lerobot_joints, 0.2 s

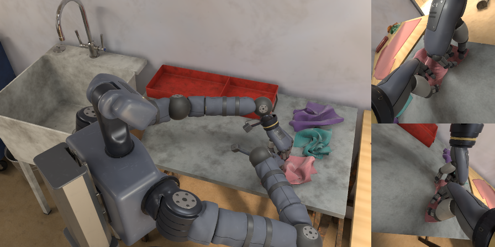R joints 67 47 -80 115 44 -68 56, 523 -132 15, -2 -1 -100, 96 28 -2, 4, tips 15 32 124, 16 58 124, 7 43 71, -10 40 63, -22 40 57. L joints 73 -2 -73 45 93 -64 -50, 610 -111 14, 0 0 -100, -4 100 0, 8, tips 15 -30 124, 16 -63 125, 7 -44 71, -10 -40 64, -22 -39 59. Torso joints 607. Base. Camera -229 -694 1141, 43 59 -68, 77 -63 -6
{"right_j1.pos": 67.0, "right_j2.pos": 46.8, "right_j3.pos": -80.3, "right_j4.pos": 114.9, "right_j5.pos": 43.6, "right_j6.pos": -68.0, "right_j7.pos": 56.3, "right_grip.pos": 4, "right_thumb_x.pos": 15.2, "right_thumb_y.pos": 31.5, "right_thumb_z.pos": 123.8, "right_index_x.pos": 16.1, "right_index_y.pos": 57.6, "right_index_z.pos": 123.7, "right_middle_x.pos": 6.7, "right_middle_y.pos": 43.5, "right_middle_z.pos": 71.3, "right_ring_x.pos": -9.9, "right_ring_y.pos": 40.4, "right_ring_z.pos": 63.1, "right_little_x.pos": -21.8, "right_little_y.pos": 39.7, "right_little_z.pos": 57.3, "left_j1.pos": 73.1, "left_j2.pos": -1.9, "left_j3.pos": -72.8, "left_j4.pos": 44.7, "left_j5.pos": 92.9, "left_j6.pos": -64.3, "left_j7.pos": -50.1, "left_grip.pos": 9, "left_thumb_x.pos": 15.0, "left_thumb_y.pos": -30.2, "left_thumb_z.pos": 124.0, "left_index_x.pos": 15.8, "left_index_y.pos": -62.7, "left_index_z.pos": 124.5, "left_middle_x.pos": 6.7, "left_middle_y.pos": -44.1, "left_middle_z.pos": 71.2, "left_ring_x.pos": -10.0, "left_ring_y.pos": -40.5, "left_ring_z.pos": 64.2, "left_little_x.pos": -21.6, "left_little_y.pos": -39.2, "left_little_z.pos": 59.1, "t1.pos": 607.4, "forward.pos": 0.0, "left.pos": 0.0, "turn_left.pos": 0.0}

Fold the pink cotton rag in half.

{"right_j1.pos": 66.8, "right_j2.pos": 46.8, "right_j3.pos": -80.5, "right_j4.pos": 114.4, "right_j5.pos": 43.7, "right_j6.pos": -67.7, "right_j7.pos": 56.1, "right_grip.pos": 19, "right_thumb_x.pos": 14.4, "right_thumb_y.pos": 24.7, "right_thumb_z.pos": 124.6, "right_index_x.pos": 14.1, "right_index_y.pos": 72.7, "right_index_z.pos": 125.7, "right_middle_x.pos": 5.7, "right_middle_y.pos": 43.5, "right_middle_z.pos": 73.2, "right_ring_x.pos": -9.9, "right_ring_y.pos": 40.4, "right_ring_z.pos": 65.1, "right_little_x.pos": -21.6, "right_little_y.pos": 39.9, "right_little_z.pos": 58.4, "left_j1.pos": 72.8, "left_j2.pos": -2.4, "left_j3.pos": -72.8, "left_j4.pos": 43.3, "left_j5.pos": 93.0, "left_j6.pos": -64.3, "left_j7.pos": -50.9, "left_grip.pos": 18, "left_thumb_x.pos": 15.0, "left_thumb_y.pos": -23.8, "left_thumb_z.pos": 124.5, "left_index_x.pos": 13.9, "left_index_y.pos": -69.7, "left_index_z.pos": 125.6, "left_middle_x.pos": 6.2, "left_middle_y.pos": -44.0, "left_middle_z.pos": 73.1, "left_ring_x.pos": -10.2, "left_ring_y.pos": -40.6, "left_ring_z.pos": 65.7, "left_little_x.pos": -21.4, "left_little_y.pos": -39.5, "left_little_z.pos": 59.9, "t1.pos": 606.8, "forward.pos": 0.0, "left.pos": 0.0, "turn_left.pos": 0.0}
